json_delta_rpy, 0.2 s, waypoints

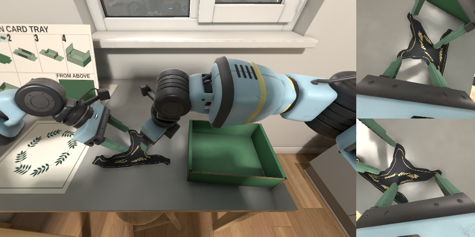R 500 68 804, 22 28 -93, 82 -57 2, 97. L 494 173 804, 9 -54 -84, -98 -18 1, 68. Base. Head 0 46. Camera 241 0 1152, 70 0 -72, 0 -100 0

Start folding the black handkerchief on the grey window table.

{"right": {"position": {"x": -1.0, "y": -1.3, "z": -5.1}, "rotation": {"roll": 1.0, "pitch": -0.5, "yaw": 1.5}}, "left": {"position": {"x": 0.2, "y": -2.0, "z": -8.0}, "rotation": {"roll": 0.0, "pitch": 0.0, "yaw": -1.5}}, "base": {"forward": 0.2, "left": 0.0, "turn_left": 0.0}}
